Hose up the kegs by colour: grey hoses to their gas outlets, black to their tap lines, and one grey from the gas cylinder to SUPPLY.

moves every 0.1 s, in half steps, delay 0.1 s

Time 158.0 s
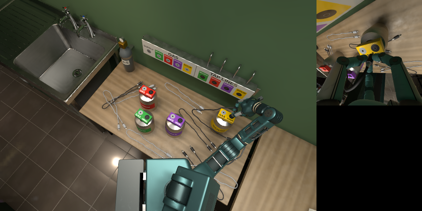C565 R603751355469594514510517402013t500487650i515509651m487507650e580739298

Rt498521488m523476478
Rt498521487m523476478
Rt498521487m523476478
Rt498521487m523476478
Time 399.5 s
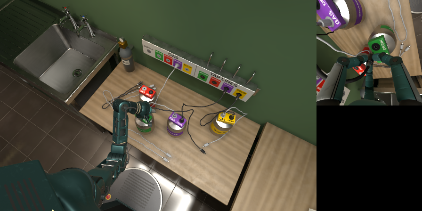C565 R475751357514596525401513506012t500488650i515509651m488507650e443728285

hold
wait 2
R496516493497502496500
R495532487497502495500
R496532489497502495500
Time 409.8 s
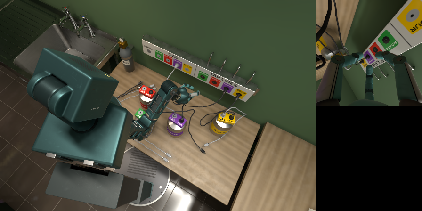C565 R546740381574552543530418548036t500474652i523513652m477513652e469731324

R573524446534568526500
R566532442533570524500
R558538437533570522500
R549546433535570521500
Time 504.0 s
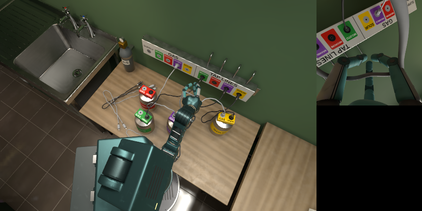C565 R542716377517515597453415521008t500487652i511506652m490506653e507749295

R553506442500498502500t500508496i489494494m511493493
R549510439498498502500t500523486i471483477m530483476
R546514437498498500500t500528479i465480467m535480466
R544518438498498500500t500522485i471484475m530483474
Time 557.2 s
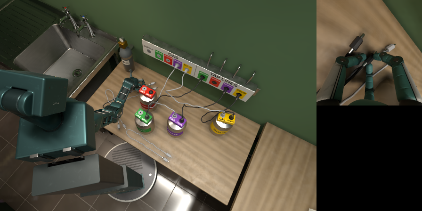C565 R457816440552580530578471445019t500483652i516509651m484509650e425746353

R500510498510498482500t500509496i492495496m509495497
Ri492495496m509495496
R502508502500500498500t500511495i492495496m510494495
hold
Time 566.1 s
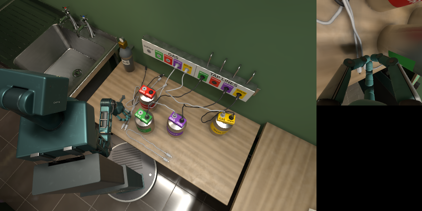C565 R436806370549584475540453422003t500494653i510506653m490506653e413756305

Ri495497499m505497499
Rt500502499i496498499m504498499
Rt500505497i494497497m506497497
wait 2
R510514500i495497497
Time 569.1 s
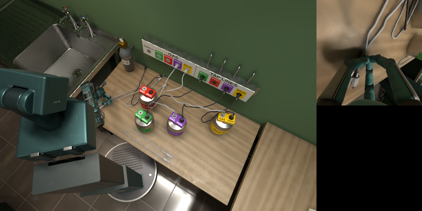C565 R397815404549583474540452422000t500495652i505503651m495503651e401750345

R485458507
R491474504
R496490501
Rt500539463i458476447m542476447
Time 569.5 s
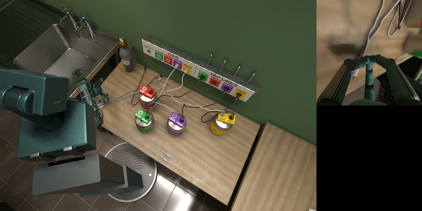C565 R394808405549583474540452422000t500495652i505503651m495503651e400749346

Rt500535469i462478456m538478456
R500500498t500531473i465480462m535480462
R494498491504498509500t500519483i476486476m524486476
R485494479511498522500t500494496i501500495m499501495
R476488464518498537500t500475501i521512502m479512502
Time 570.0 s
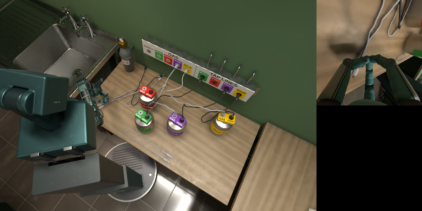C565 R394807405548584475541454422000t500495651i506503651m494503651e400750345

R470484453521496545500t500474503i523513504m477513504
R469482449524496546500t500482503i518511504m482510504
R472484453523496542500
R476486464517498535500t500499500i502501500m498501500
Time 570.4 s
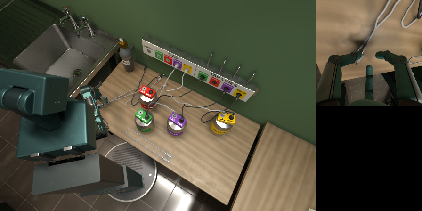C565 R387805397522597489553479418043t500469652i526515653m474515652e408755328

R482490473512498526500t500501500
R489494484508500517500i499499500m501499500
R494498491504500509500
Rt500501500
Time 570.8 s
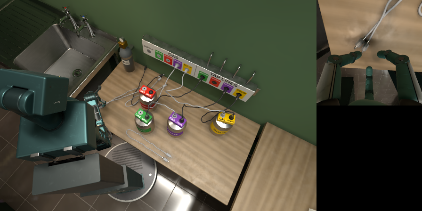C565 R383803391502600499556498417046t500469652i527516653m473516653e413757315

hold
R500500500500500500500t500501500i499499500m501499500
hold
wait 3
R495520497t500497500i503502500m497502500
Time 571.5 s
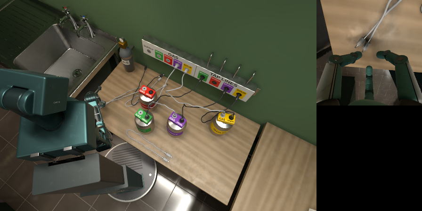C565 R383803390500600500556500417042t500471652i526515653m475515653e414757314

R490540492
R488550490500502500500
R488544492t500499500
R493540497
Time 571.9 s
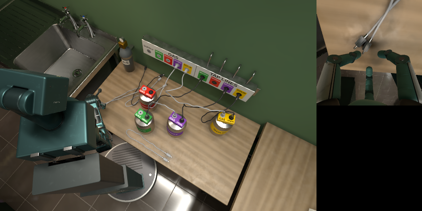C565 R381810389500600500556500417049t500468652i528516653m472516653e414757313

R498534498
R500528500
R498520502
R494512511
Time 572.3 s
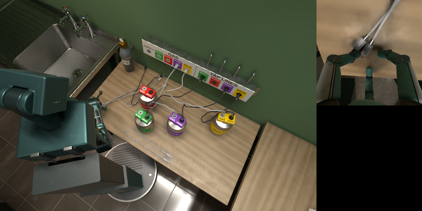C565 R380817389500600500556500417049t500467652i529517653m472516653e414757313

R492504520
R500500520
R513500516t500503500i497499500m503499500
R521500514t500503499i496498499m504498499
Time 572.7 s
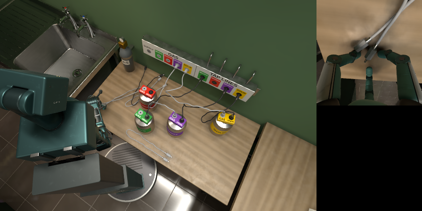C565 R380818392500600500556500417048t500468652i528516652m472516653e413757316

R521498512t500507498i491495497m509495497
R514498507t500511496i486492494m514492494
Rt500512496i485492494m515491494
Rt500495502i506503503m494503503
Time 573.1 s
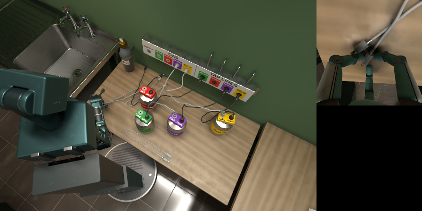C565 R383817394500600500556500417021t500478649i516509648m485509648e413757317

Rt500494503i507504504m492505505
Rt500500501i500500501m498501502
Rt500509498i490494496m510494496
Rt500512496i485491494m515491493
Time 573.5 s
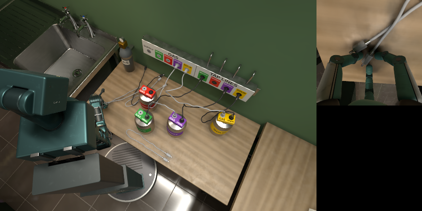C565 R383817394500600500556500417030t500475651i519511651m480511651e413757317

Rt500510496m512493494
Rt500509497i492495497m505497499
Rm502499500
Rt500510496i493495496
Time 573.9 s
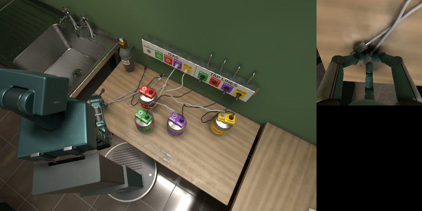C565 R383817394500600500556500417018t500478651i514508650m489506648e413757317

Ri492494496m502498499
Rt500511495i492494495m502498499
Ri492493495m502498499
R502500500i492493495m502497499
R509490496500494500500i492492495m502497499
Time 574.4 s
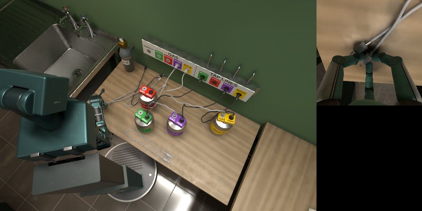C565 R383817394500600500556500417017t500478651i514508650m489507648e413757317

R524482489500488500500i492492495m502497499
R549484480500478500500t500511495i493492495m503497498
R570492471500468500500i493492495m503497498
R581496465500462500500i493492495m502496498
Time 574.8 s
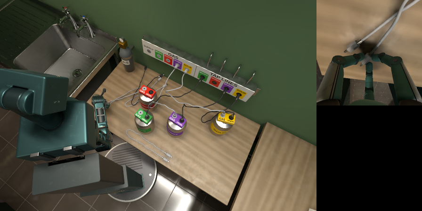C565 R392815390500600500567500426017t500478651i514508649m488507649e414757312

R583498465500462498500t500512495i493491495m503496498
R581498467500462498500i493491495m503496499
R581498467500460498500i493491495m502496499
R579500467500462500500i493490495m502496498
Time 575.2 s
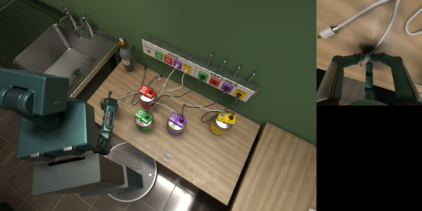C565 R407814384500600500583500444017t500479651i514508649m488507649e413756309

R573502469500466500500i494490495m502496498
R551514479500476498500i494490495m502496499
R529524490498486498500t500509496i495493496m501497499
R509520496498494498500t500503499i498497499m501499500
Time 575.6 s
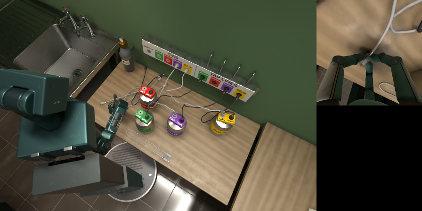C565 R420817378499600500593501463017t500479651i514508649m488507649e412757310

Rt500499500i501500500m499500500
R500502500t500499500i501501500
Rt500499500i502501500m498501500
Rt500498500i502501500m497502500
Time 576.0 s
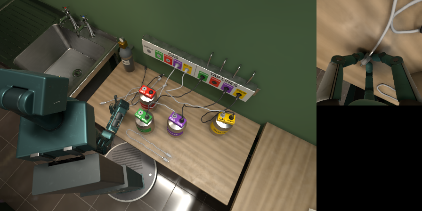C565 R420817378499600500593501464020t500476651i515509650m488507649e412757311

Rt500495500i506503501m492504501
Rt500494501i507504502m488507503
Rt500495501i507504502
Rt500498501
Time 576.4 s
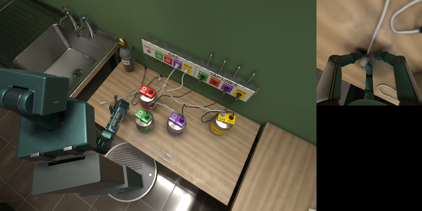C565 R420818378500600500593500464035t500471652i521512651m479512651e413757311

R500498500t500501500i503502501
R500490500
R500478500
R500462500
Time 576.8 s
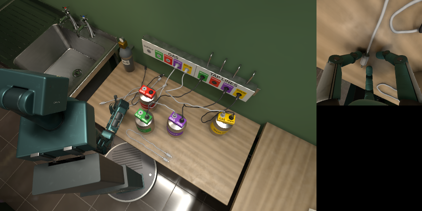C565 R420816378500600500593500464041t500471652i524514652m475514652e412757311

R500446500m500500501
R500430500
R500426500
R500450500
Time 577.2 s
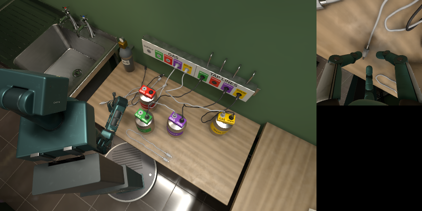C565 R420804378500600500593500464041t500471652i525514652m475515653e413757311

hold
hold
hold
R500502500505486495500t500505500i496498500m505497500
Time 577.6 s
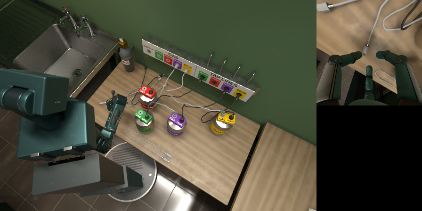C565 R420800378500600500593500464041t500471652i525514652m475514653e413757312

R498504500510472490500
R496508501515456485500t500505500i496498500m505497500
R496512503519444482500t500501500i499500500m502499499
R495514503522434477500t500504499i495497498m506496498
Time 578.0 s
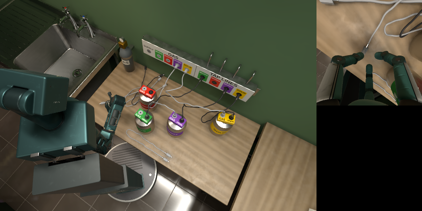C565 R420801379507599509599494486031t500476652i521512652m480512653e413757311

R494514501522432477500t500502500i498499500m501499500
R496514501522430477500t500503499i497498499m503498499
R498512502522428477500t500507497i491495496m509495496
R496512503522428477500t500501500i499499500m501499500
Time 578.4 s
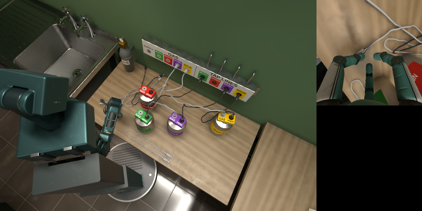C565 R419804380513595530592477531023t500479651i518510651m483510652e412756306

R496512503520428478500t500504499i495497498m505497498
R498512502518428478500t500496502i505503503m494503503
R499510504516426480500
R497508505514426481500
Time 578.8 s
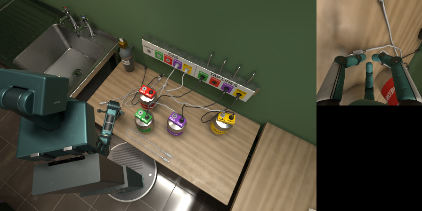C565 R419806381507587548561458567019t500481651i516509651m485508651e411756301

R497508505512426479500
R499506504508424480500
R499504504506424480500
R499502506502424481500
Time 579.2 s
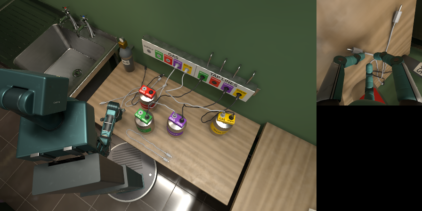C565 R418808382491583554513447584026t500479652i518511653m482510653e411756301

R499504506500424482500
R500504508496424482500
R499504506495424485500
R497504507491424486500
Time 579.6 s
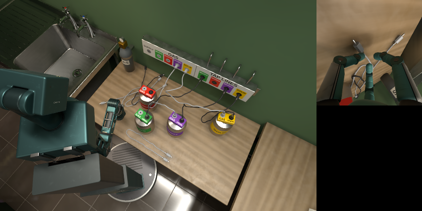C565 R418809383472586542456449574026t500479652i519511653m482510653e412756307

R497504507487424486500
R498502509485424487500
R500500508481424488500
R498498509479426488500
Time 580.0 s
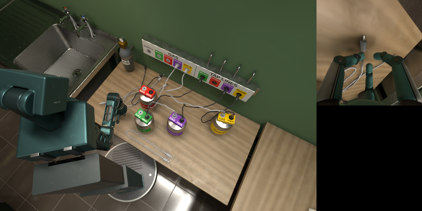C565 R417809384465592519423460549026t500479652i519511653m482510653e414757315

R498496509475428489500
R497494507473430487500
R495490507473432487500
R495490505475436487500
